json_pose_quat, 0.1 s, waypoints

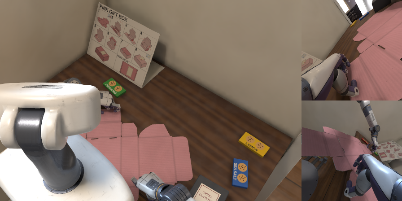R 260 2 783, 0 18 -98, 2 98 18, 31, tips 16 15 107, 16 78 108, 6 44 74, -10 40 66, -21 39 60. L 431 379 765, 13 -13 -98, -67 72 -18, 29, tips 16 -16 107, 16 -78 108, 6 -44 74, -10 -40 66, -21 -39 60. Base. Camera -14 -301 1866, 45 42 -79, 67 -74 -1
{"right": {"position": [0.260, 0.002, 0.783], "rotation": [0.001, 0.011, 0.996, 0.091], "gripper": 0.031, "thumb": [0.016, 0.015, 0.107], "index": [0.016, 0.078, 0.108], "middle": [0.006, 0.044, 0.074], "ring": [-0.010, 0.040, 0.066], "little": [-0.021, 0.039, 0.060]}, "left": {"position": [0.431, 0.379, 0.765], "rotation": [0.038, -0.367, 0.926, -0.084], "gripper": 0.029, "thumb": [0.016, -0.016, 0.107], "index": [0.016, -0.078, 0.108], "middle": [0.006, -0.044, 0.074], "ring": [-0.010, -0.040, 0.066], "little": [-0.021, -0.039, 0.060]}, "base": [0.000, 0.000, 0.000]}

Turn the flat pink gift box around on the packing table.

{"right": {"position": [0.261, 0.003, 0.782], "rotation": [-0.003, 0.009, 0.996, 0.089], "thumb": [0.016, 0.014, 0.107], "index": [0.015, 0.079, 0.107], "middle": [0.006, 0.043, 0.074], "ring": [-0.010, 0.040, 0.065], "little": [-0.022, 0.039, 0.060]}, "left": {"position": [0.431, 0.378, 0.754], "rotation": [0.034, -0.366, 0.926, -0.087], "gripper": 0.030, "thumb": [0.016, -0.015, 0.107], "middle": [0.006, -0.043, 0.075], "ring": [-0.010, -0.040, 0.067]}}
